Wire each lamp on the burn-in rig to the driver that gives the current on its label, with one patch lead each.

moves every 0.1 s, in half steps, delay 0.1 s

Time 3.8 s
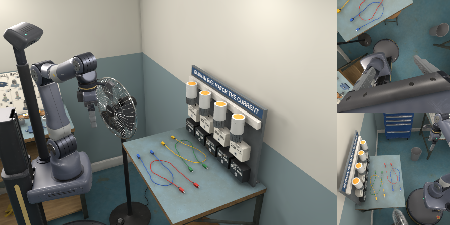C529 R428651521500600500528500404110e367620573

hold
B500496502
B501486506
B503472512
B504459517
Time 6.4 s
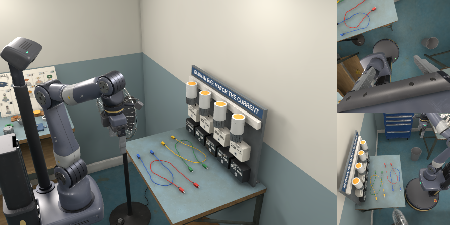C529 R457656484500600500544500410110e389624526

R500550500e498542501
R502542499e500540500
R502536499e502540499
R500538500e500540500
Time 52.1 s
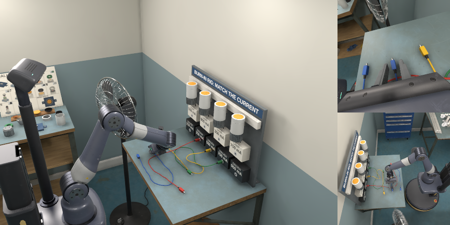C529 R480751610462570560585500553030e441661544

hold
hold
hold
R499498498500500500469
hold
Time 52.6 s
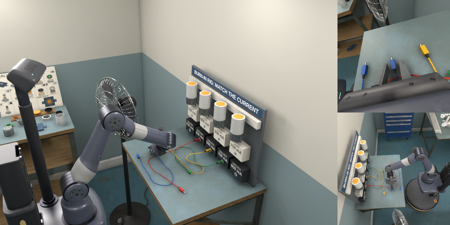C529 R480752610462570560585500553030e441661544

hold
hold
hold
hold
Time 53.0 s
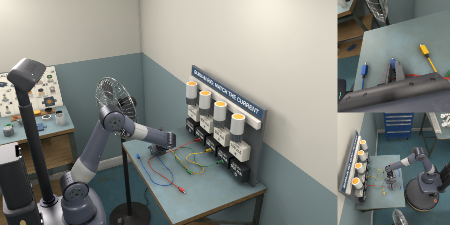C529 R480752610462570560585500553012e441661544

R503486495
R512464485500502500500
R527452474500510500500
R542454461500524500500
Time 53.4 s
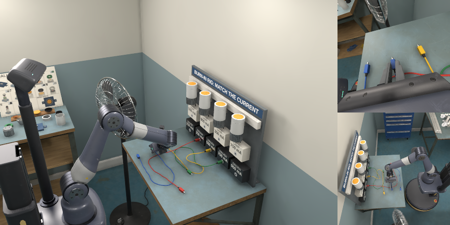C529 R482748608463570561585500552011e440661543

R551464456500534500500
R551472456500536500500
R549482458500536500500
R552486455499538498500
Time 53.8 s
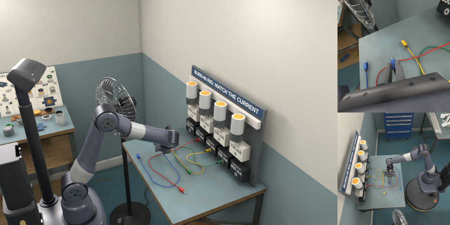C529 R493740599478570568595500530011e437657536

R556490454499538498500
R557490451500536500500
R561494450500536500500
R564494447500536500500
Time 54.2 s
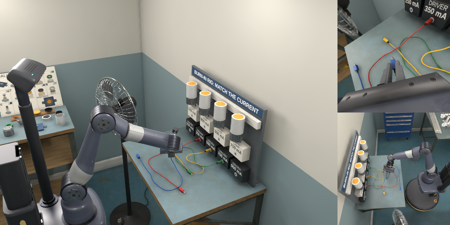C529 R506738589498570571600500502011e435656531

R566496446500536500500
R568498445500538500500
R571500447499538498500
R571502447499536498500
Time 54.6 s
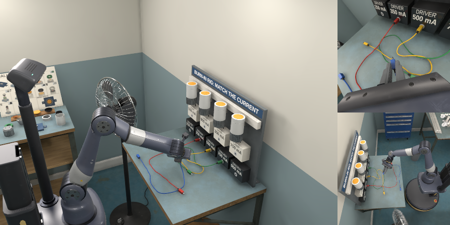C529 R521738577518570569597501474011e436656527

R570504445500538500500
R568502445500538500500
R569504447499536498500
R568504452499536498500
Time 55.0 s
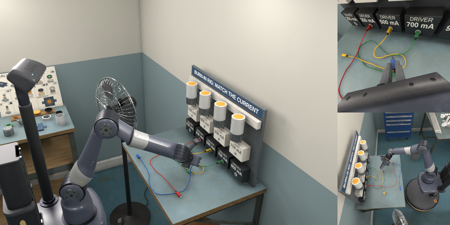C529 R537739565536570561586501449011e440658525

R566506452498538501500
R564506453500538500500
R563506456499536498500
R563506460499536498500
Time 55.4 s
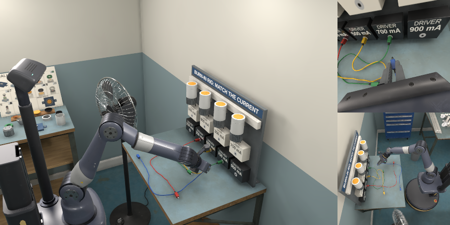C529 R551741555551570549569501427011e445661523

R562506464500536500500
R564508464500534500500
R563508468499528498500
R554506478499516498500
